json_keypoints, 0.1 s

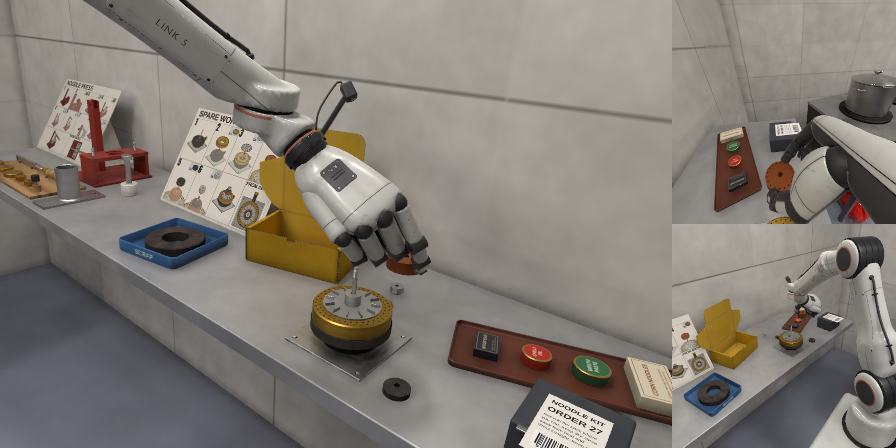R 601 -467 999, 51 -28 -81, -49 -87 0, 29, tips 21 33 176, 22 103 178, 9 64 89, -14 60 80, -31 59 72. Camera -5 -717 1285, 80 49 -36, 54 -84 7
{"arm": {"points": [539.7, -432.9, 1096.2, 613.0, -445.6, 998.9, 589.2, -488.4, 998.9], "thumb": [21.5, 32.9, 176.2], "index": [21.6, 102.5, 177.7], "middle": [9.0, 63.7, 89.3], "ring": [-14.0, 60.1, 79.6], "little": [-31.0, 59.3, 72.1]}}

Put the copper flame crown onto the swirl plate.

{"arm": {"points": [548.3, -384.2, 1095.2, 618.4, -401.7, 997.8, 602.7, -431.7, 997.8], "thumb": [24.4, 63.5, 168.1], "index": [25.4, 72.6, 169.7], "middle": [9.0, 63.7, 89.2], "ring": [-14.2, 60.4, 79.4], "little": [-30.5, 59.3, 71.9]}}
